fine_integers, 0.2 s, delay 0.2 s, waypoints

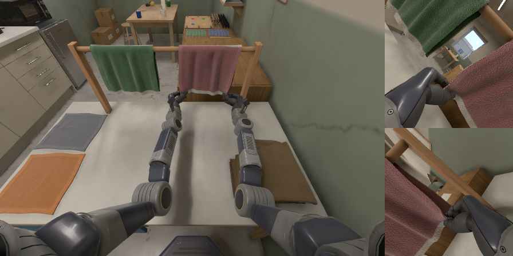R 783 -174 956, 77 64 -3, 64 -77 -2, 0, tips 15 42 125, 22 52 126, 3 48 126, -12 47 122, -28 49 109. L 786 41 963, 76 -65 -2, -65 -76 2, 0, tips 17 -40 125, 22 -54 127, 8 -51 126, -13 -47 122, -28 -50 110. Base. Head 0 48. Camera 114 0 1436, 67 0 -75, 0 -100 0
78250,-17385,95589,-18525,-6530,-17780,0,1478,4183,12462,2231,5201,12618,302,4822,12618,-1245,4679,12194,-2790,4856,10873,78630,4055,96303,18325,-6511,17840,0,1729,-3971,12528,2241,-5436,12685,769,-5067,12581,-1263,-4690,12197,-2799,-4957,10959,0,0,0,1,8375

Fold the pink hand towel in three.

77084,-17363,96092,-18687,-6361,-17514,0,2135,8504,9754,1814,2685,11234,571,3411,11770,-1245,4672,12195,-2781,4852,10873,77486,4024,96625,18605,-6391,17475,0,2171,-8562,9717,1837,-2424,11174,560,-3776,11782,-1262,-4759,12195,-2792,-4952,10959,1,-3,1,12,8382
